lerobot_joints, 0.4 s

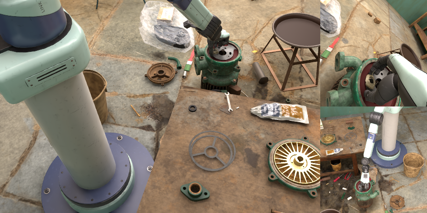R joints -5 116 0 27 -93 -12 75, 693 103 307, 4 -2 -100, 90 44 2, 47, tips 15 16 124, 23 77 125, 6 78 125, -10 40 66, -22 39 60. Camera -54 -648 1187, 32 55 -77, 82 -57 -6
{"j1.pos": -4.5, "j2.pos": 116.1, "j3.pos": -0.1, "j4.pos": 26.5, "j5.pos": -92.9, "j6.pos": -11.5, "j7.pos": 74.7, "grip.pos": 49, "thumb_x.pos": 15.2, "thumb_y.pos": 15.5, "thumb_z.pos": 124.2, "index_x.pos": 23.4, "index_y.pos": 77.5, "index_z.pos": 125.1, "middle_x.pos": 6.4, "middle_y.pos": 78.0, "middle_z.pos": 125.2, "ring_x.pos": -9.8, "ring_y.pos": 39.9, "ring_z.pos": 65.9, "little_x.pos": -21.6, "little_y.pos": 39.0, "little_z.pos": 59.5}

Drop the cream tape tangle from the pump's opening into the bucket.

{"j1.pos": -4.5, "j2.pos": 116.1, "j3.pos": -0.2, "j4.pos": 26.5, "j5.pos": -93.0, "j6.pos": -11.5, "j7.pos": 74.8, "grip.pos": 31, "thumb_x.pos": 15.6, "thumb_y.pos": 21.7, "thumb_z.pos": 124.6, "index_x.pos": 23.5, "index_y.pos": 73.1, "index_z.pos": 125.4, "middle_x.pos": 6.4, "middle_y.pos": 72.8, "middle_z.pos": 125.3, "ring_x.pos": -9.9, "ring_y.pos": 40.0, "ring_z.pos": 65.9, "little_x.pos": -21.4, "little_y.pos": 39.0, "little_z.pos": 59.8}
